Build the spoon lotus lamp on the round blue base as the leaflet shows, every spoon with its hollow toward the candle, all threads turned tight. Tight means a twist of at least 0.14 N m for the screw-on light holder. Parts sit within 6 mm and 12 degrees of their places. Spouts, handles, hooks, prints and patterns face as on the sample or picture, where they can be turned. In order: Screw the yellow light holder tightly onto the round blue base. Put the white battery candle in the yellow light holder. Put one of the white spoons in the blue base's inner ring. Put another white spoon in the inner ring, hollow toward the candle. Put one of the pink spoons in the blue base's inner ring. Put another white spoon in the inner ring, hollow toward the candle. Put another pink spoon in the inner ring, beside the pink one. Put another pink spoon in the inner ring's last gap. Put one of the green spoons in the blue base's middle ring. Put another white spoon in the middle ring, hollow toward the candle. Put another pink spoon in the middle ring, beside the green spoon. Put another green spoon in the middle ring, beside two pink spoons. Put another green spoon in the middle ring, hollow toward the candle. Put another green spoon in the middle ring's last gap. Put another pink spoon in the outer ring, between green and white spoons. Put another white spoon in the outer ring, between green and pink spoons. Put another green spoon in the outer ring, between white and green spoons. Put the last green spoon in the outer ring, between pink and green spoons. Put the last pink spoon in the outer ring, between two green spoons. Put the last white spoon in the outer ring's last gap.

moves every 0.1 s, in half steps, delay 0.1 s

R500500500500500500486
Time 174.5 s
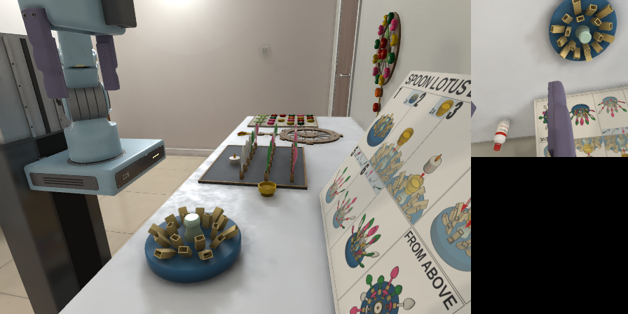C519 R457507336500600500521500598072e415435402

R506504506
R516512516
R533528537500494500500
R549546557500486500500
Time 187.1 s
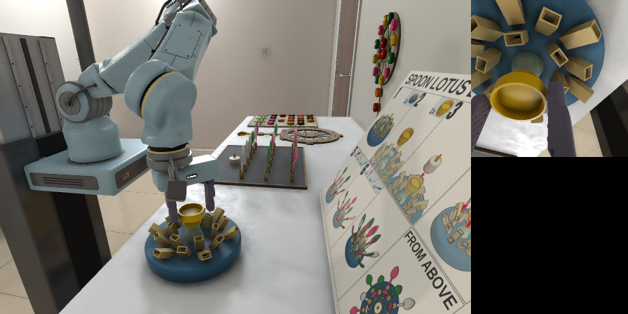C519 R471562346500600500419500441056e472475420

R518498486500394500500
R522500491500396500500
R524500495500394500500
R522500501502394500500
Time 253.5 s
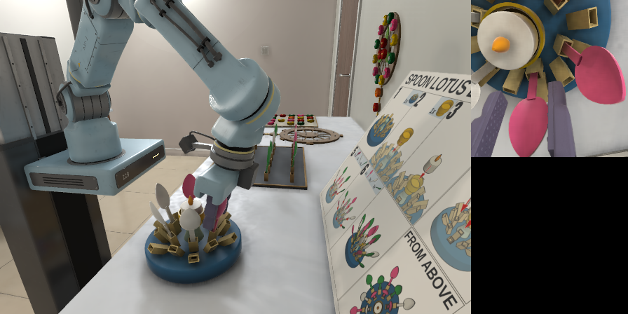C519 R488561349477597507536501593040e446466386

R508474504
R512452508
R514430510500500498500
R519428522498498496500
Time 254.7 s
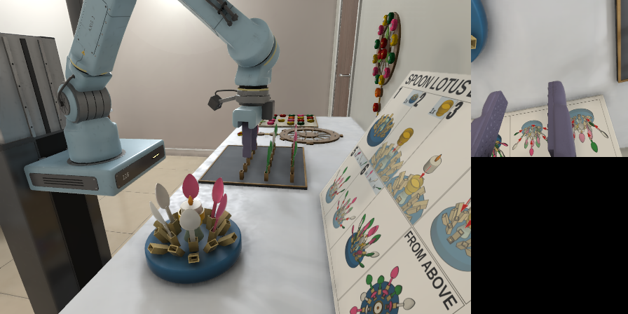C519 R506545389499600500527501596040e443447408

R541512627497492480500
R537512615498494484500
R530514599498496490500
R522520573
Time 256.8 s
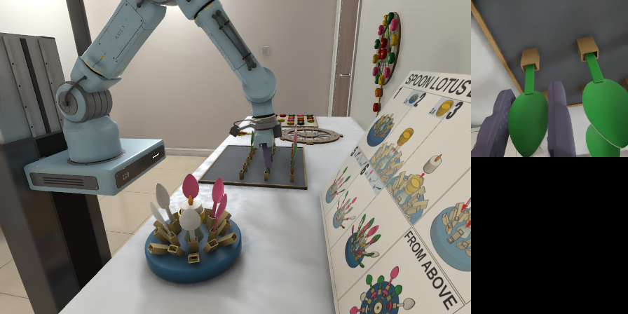C519 R519566422513599497521500598030e458454425

hold
R502486500
R502468498
R496450494
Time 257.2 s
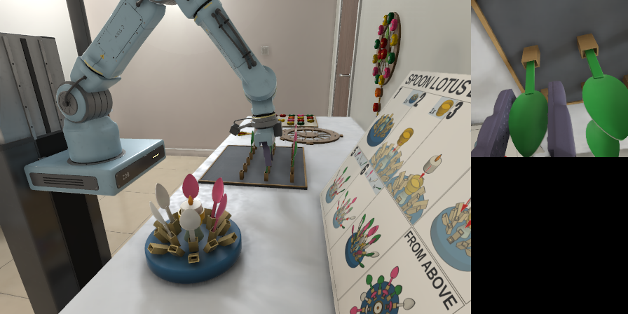C519 R519564422513599497521500598030e458453425

R486442486500502500500
R465438469500516500500
R445440451500534500500
R434450438502558502500
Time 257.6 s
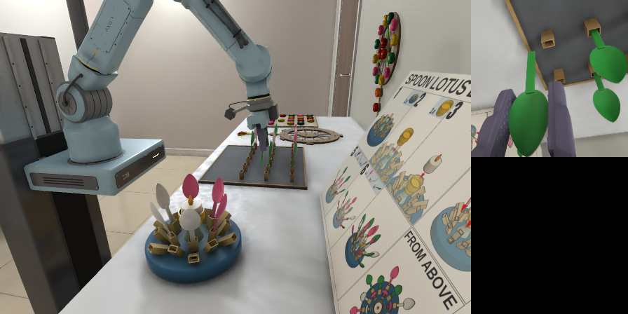C519 R514551417513599496529500596030e450446424

R436464434504578506500
R438474430508588510500
R438480426512590512500
R434486424516590510500
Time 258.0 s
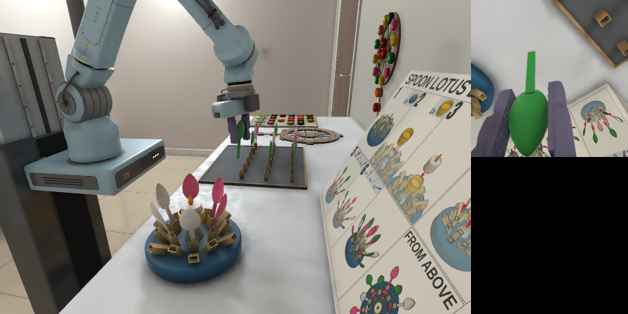C519 R500543403506600495577499564030e440439425

R430492424518588508500
R424496424520586504500
R422498426520584503500e465494455
R420500428518584498500e461494455
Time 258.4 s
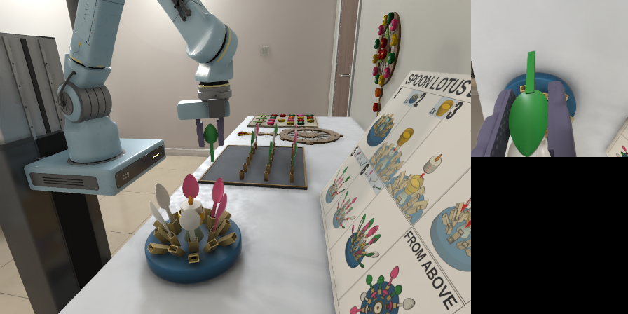C519 R484542386501600507600499503030e435437419

R420504430518584496500
R422508430518584492500
R422512428516584490500
R428516428514584488500
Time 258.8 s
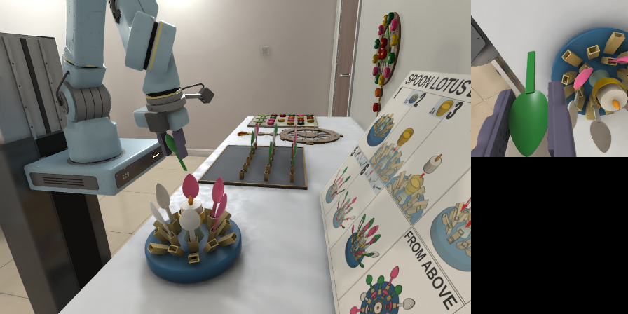C519 R467543371513598517582499443030e426436410

R436522428512584486500
R446532421508582484500
R458538419506574484500
R474538423504550488500
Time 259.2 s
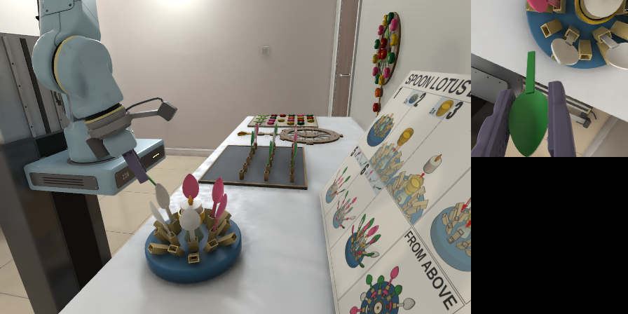C519 R454549355533594510533499406030e419438400

R490536432500526492500
R501530454
R505522476
R504510490500500500500
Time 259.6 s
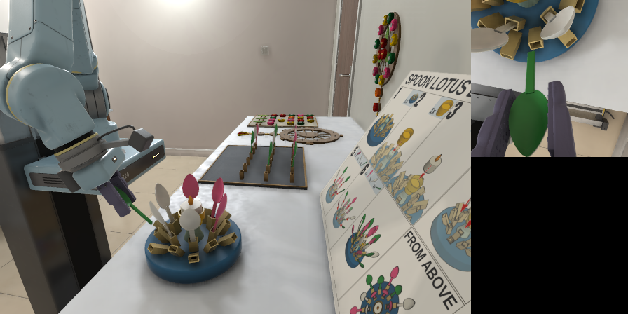C519 R452556342539592505515499401030e418444389

hold
hold
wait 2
R502502502
R504506504
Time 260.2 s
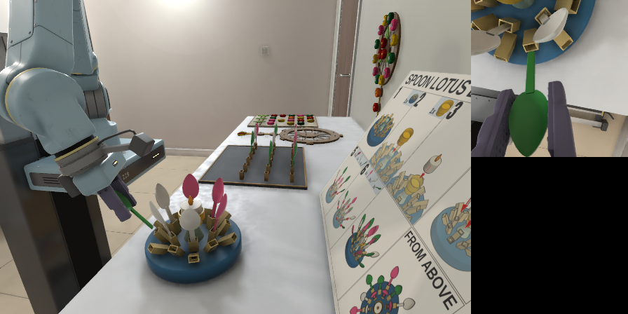C519 R452557342539592505515499401030e419446388

R510514504
R514520502
R516524502
R514522502
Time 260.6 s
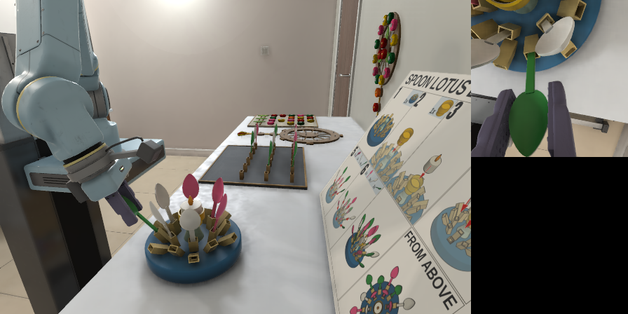C519 R454560342539592505515499401030e420447386

R510516502
R506510500
R504504500
hold
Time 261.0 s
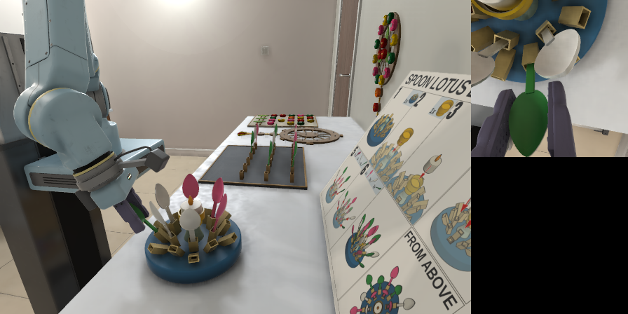C519 R456563342539592505515499401030e422450385

hold
hold
R500500500500500500510
hold
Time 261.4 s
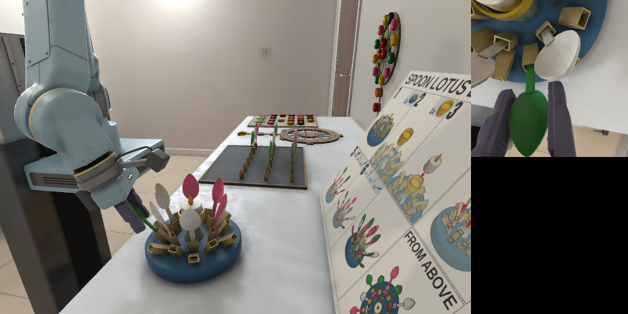C519 R457563343539592505515499401030e422450385

hold
hold
R498492498
R492478494
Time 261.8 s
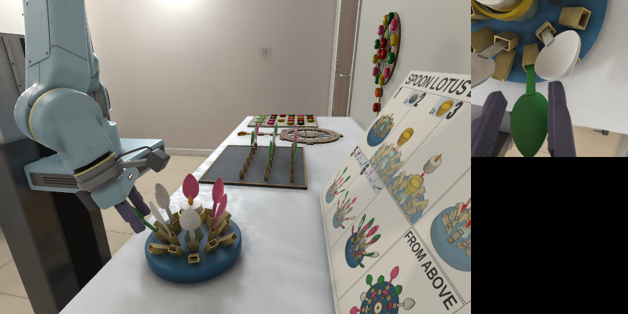C519 R457563343539592505515499401040e422450385

R494454496
R498430506500496500500
R509426524500492502500
R519440538500488504500
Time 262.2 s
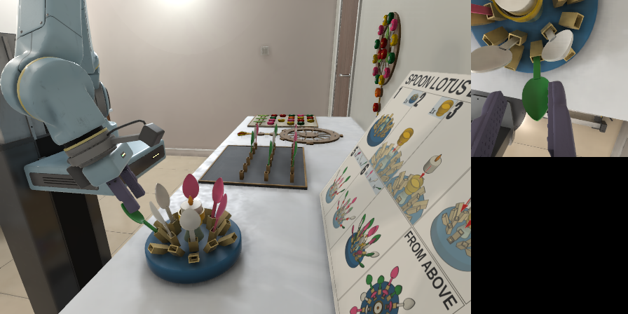C519 R456551343539592505517499402040e421444390

R534458563498474504500
R546474589498456508500
R553488607496440510500
R555498611494430512500e519488544
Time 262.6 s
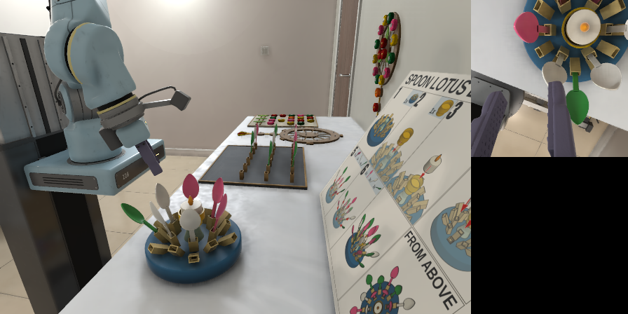C519 R464543359532594513541499409040e422438402

R549502611492428512500
R549504613490426512500
R549506613490424510500
R547508611488424508500
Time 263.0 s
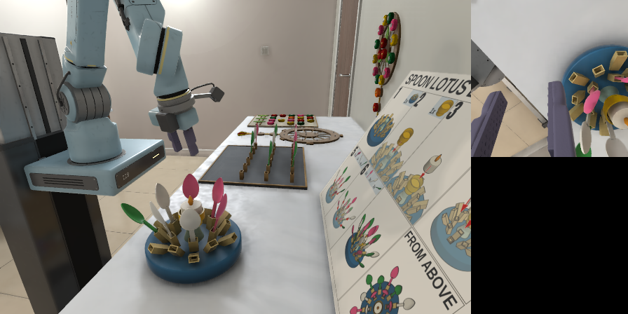C519 R475544383514597519583499444040e427435412

R545510611488426506500
R543510613486426504500
R541510611486424502500
R541508611486424498500
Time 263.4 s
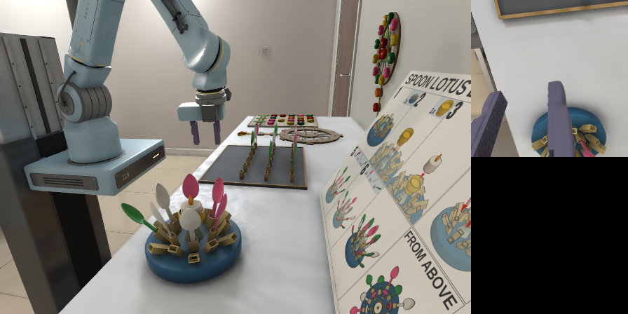C519 R486546410500599512600499505040e435435426

R541508611486426496500
R541508613486424496500
R541508613486424494500
R539506613488424492500
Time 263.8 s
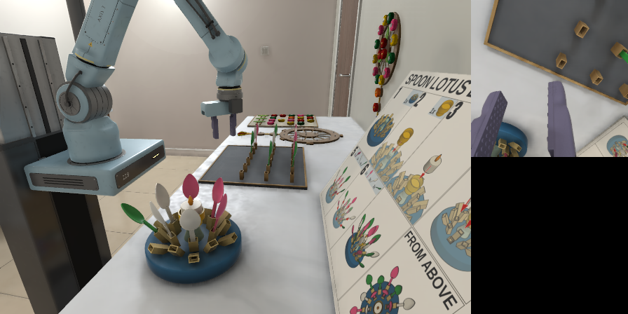C519 R494548432499600502585500553040e439436435

R537504613490424490500
R537504615492426488500
R539502615494434488500
R541500619496446490500
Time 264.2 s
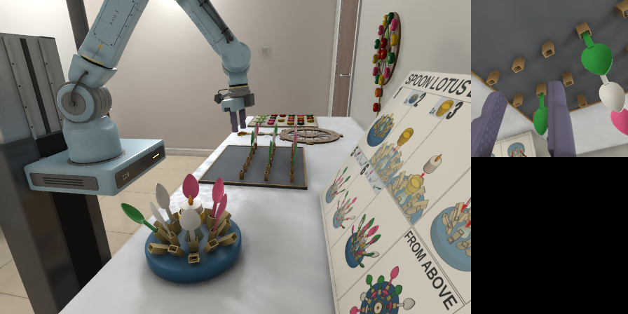C519 R502549456508600496543500590040e443438447

R539502611498464494500e525520541
R534506595500482496500
R526510565500494498500
R519514540
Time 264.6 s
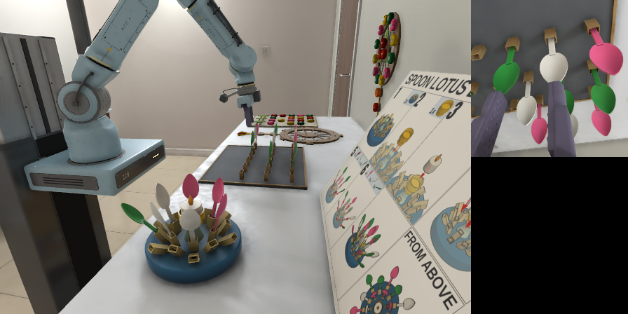C519 R510549479513599497521500598040e448442456

R510514516
hold
hold
hold
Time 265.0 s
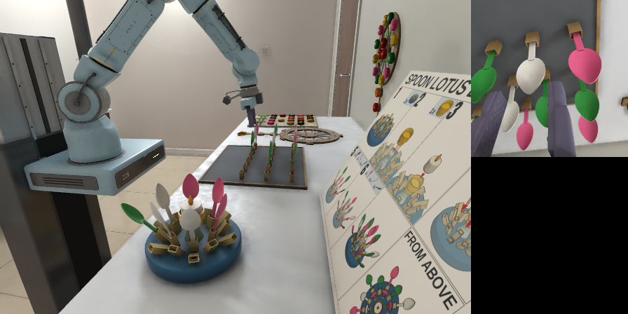C519 R512551482513599497521500598040e451445460

R500500500
R500502500
R502510500
R504524498
R508548498
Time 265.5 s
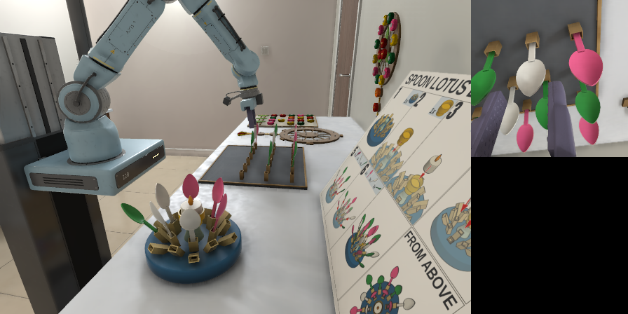C519 R512553482513599497521500598040e452445460

R508566498500502500500
R508558496
R504534494500500498490
R500514496
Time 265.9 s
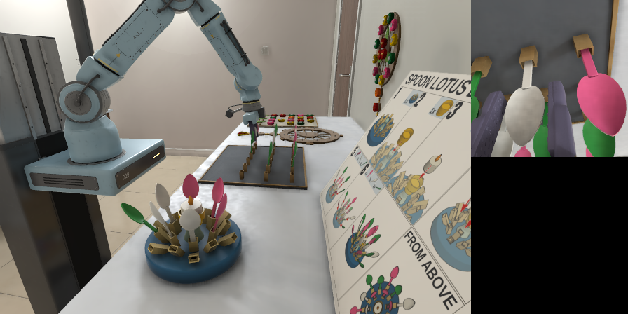C519 R514565481513599497522500598040e458452462

R498504498
R500500498
hold
hold
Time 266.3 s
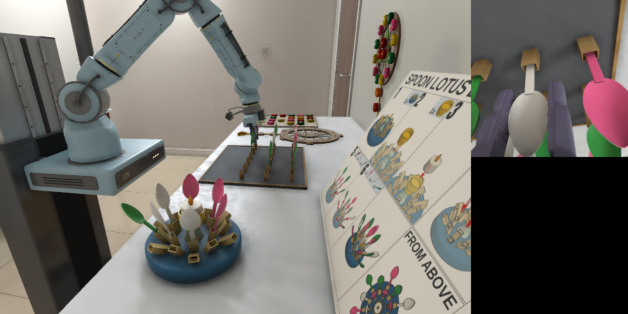C519 R514566481514599497522500598031e459453462

hold
R500484500
R500466498
R496442492
R490428482500504502500
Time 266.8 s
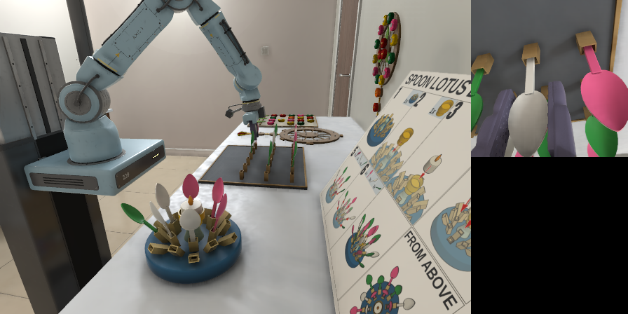C519 R513561480514599497522500598031e455449460

R479426463502516504500
R467438447502528504500
R464458425502550506500
R466476411504570508500
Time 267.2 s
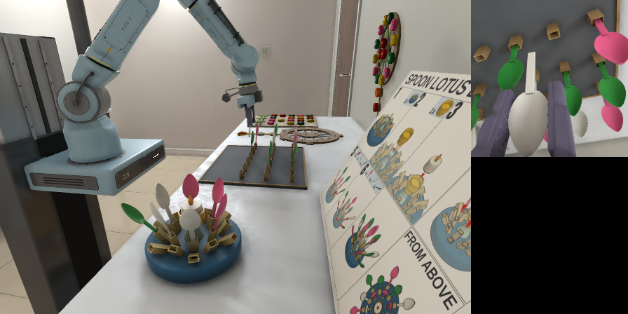C519 R509547473511599497533499594031e447441455

R470490403508584510500
R472498405510588510500
R470502405510590508500
R468506403512590506500
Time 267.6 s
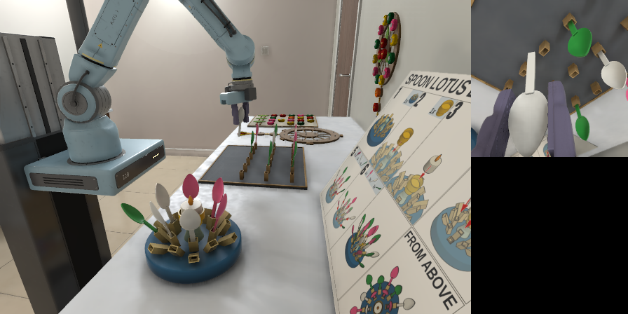C519 R502544453503600498580499560031e442437449

R464506407512586502500
R462508407512588502500e483492454
R458508409512588500500
R456510411512588496500
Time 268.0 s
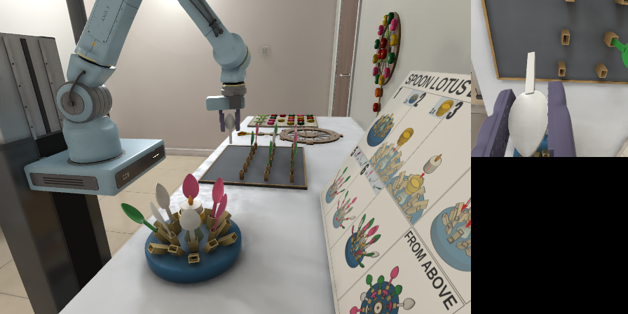C519 R494546431502600507599499489031e438435438

R452510417512588494500
R450510419510588494500
R448510423508588492500
R448512427506590490500
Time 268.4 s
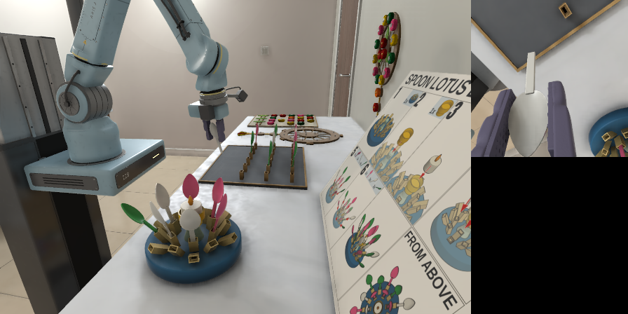C519 R484548414511599511576499435031e434434432

R448512431506592488500
R452510437504590488500
R453508443500588488500
R459508449498582488500
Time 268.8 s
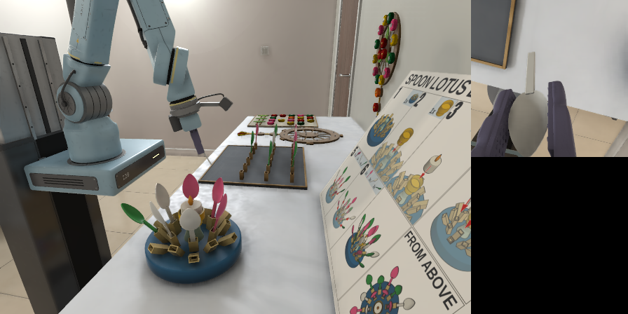C519 R473550399525597504518499402031e428432426

R471508461498562492500
R483504476498540494500
R490502486498526496500
R490502488498522496500
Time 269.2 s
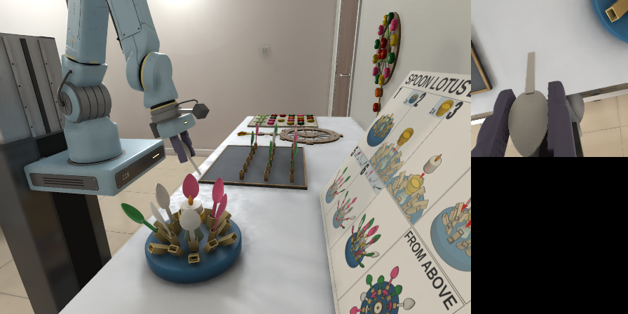C519 R466552390530595488468498405031e423431421

R494504488500522496500e479500467
R490504486500522498500e475502461
R490502488498522498500e469504455
R490502486498524498500e471504459
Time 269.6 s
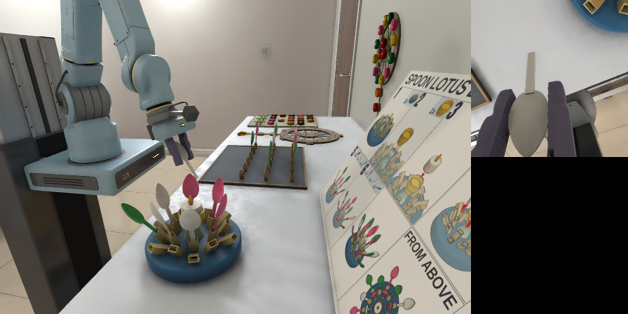C519 R464553388529594483453499412031e418431413

R487504464496538494500e475508457
R478508437494554494500e481514454
R472510423496548494500
R474512423498530496500
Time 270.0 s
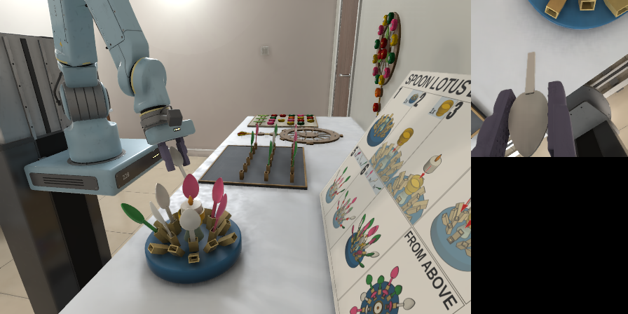C519 R461554380526593473431498427031e414433406

R484514440498512498500
R493512464498504500500
R498508482
hold
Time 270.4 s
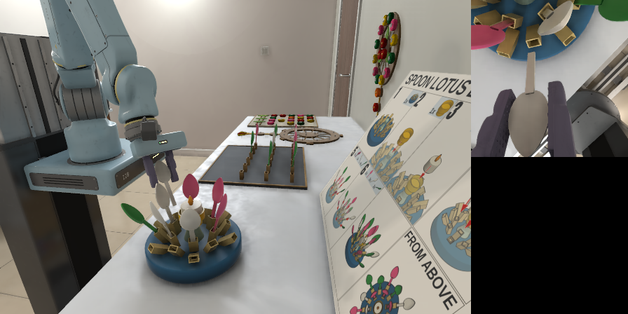C519 R457556367523592469422499438031e412436398

hold
hold
R502502500
R506506498
R508512494
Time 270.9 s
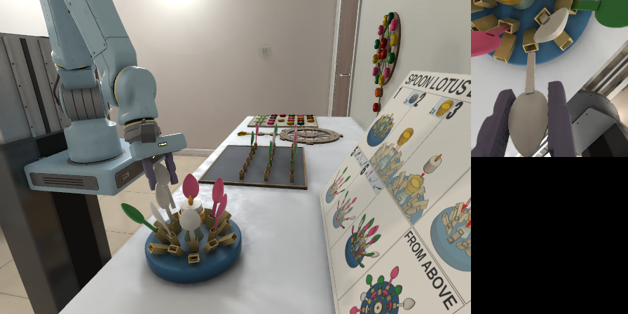C519 R457557366523592468422498438031e412437397

R510520490
R510524488
R510522488
R506516490
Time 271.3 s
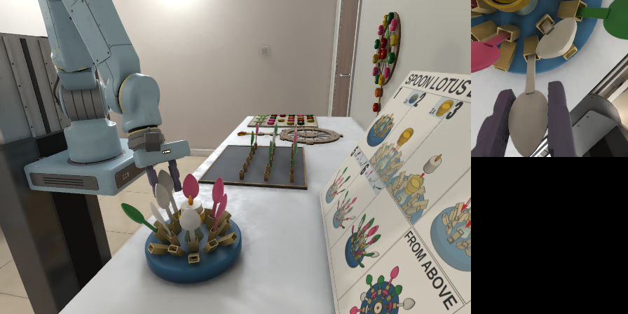C519 R459561364523592468422498438031e414440392

R504508494
hold
R500500500
hold
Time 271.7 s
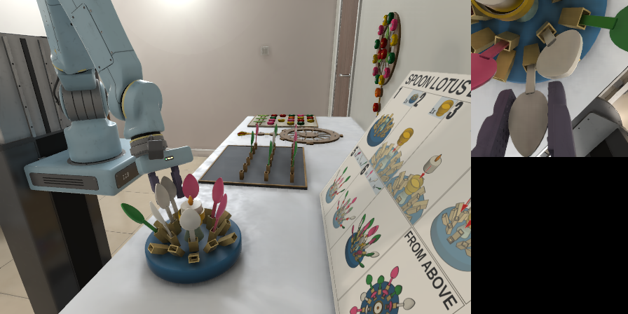C519 R460563363523592468422498438031e415443390

hold
hold
R500500500500500500509
hold
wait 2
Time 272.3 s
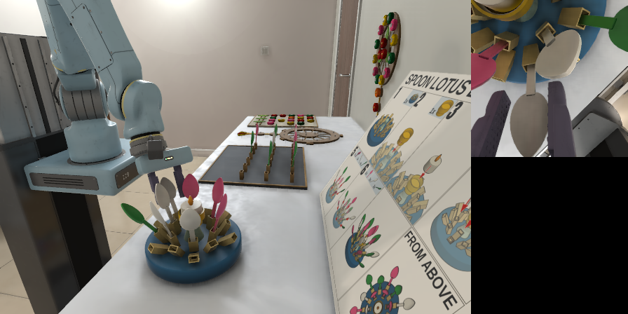C519 R460563363523592468422498438040e415443390

R500496500
R494484502
R488470506
R492462508500498500500
